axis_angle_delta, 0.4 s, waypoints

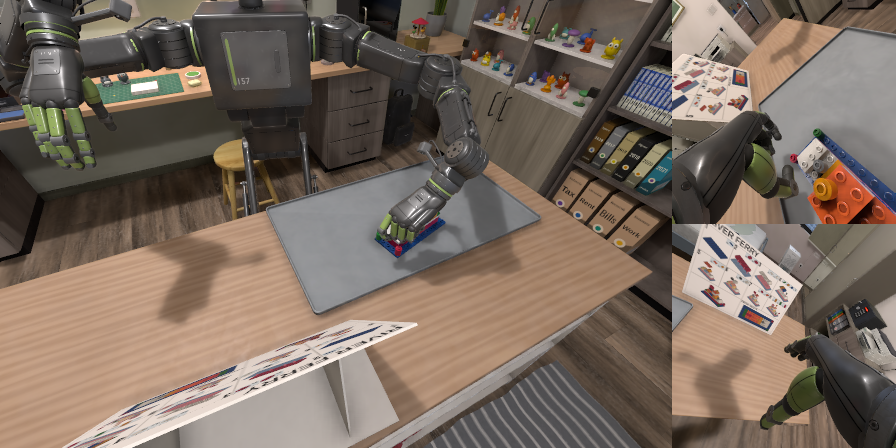R 485 -261 1116, 0 0 -100, 100 0 0, 96, tips 15 -12 123, 21 106 124, 4 106 125, -13 107 122, -28 104 102. L 561 288 864, 3 -1 -100, -26 97 -2, 26, tips 16 -19 107, 16 -76 108, 6 -43 70, -10 -41 62, -22 -39 56. Base. Camera 1009 51 1390, -69 13 -71, 17 99 1

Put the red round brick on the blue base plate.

right position: 0.0 0.0 0.0
left position: -4.8 0.0 9.0; rotation: -0.95 0.30 0.02 0.2; gripper: 2.8; thumb: 0.1 0.2 0.0; index: 0.0 -0.1 0.0; middle: 0.0 0.0 0.3; ring: 0.0 0.1 0.4; little: 0.0 0.0 0.3
base: 0.0 0.0 0.0
